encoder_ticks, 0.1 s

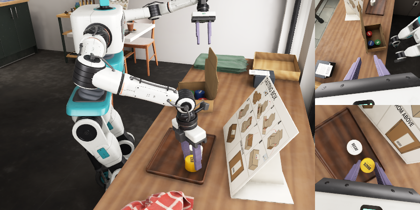R joints 82 90 -101 90 95 -62 -30, 393 -552 38, 15 8 -98, 46 -89 0, 52. L joints 89 36 -67 60 106 -97 -65, 579 192 266, -2 -50 -87, -100 4 0, 50. Torso joints 353. Base. Camera 224 -1336 685, 5 88 -47, 100 -7 -1
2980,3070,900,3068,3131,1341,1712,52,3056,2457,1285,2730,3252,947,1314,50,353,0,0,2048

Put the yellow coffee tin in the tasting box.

3005,3089,940,3087,3126,1276,1719,42,3056,2457,1285,2730,3252,947,1313,50,353,0,0,2048
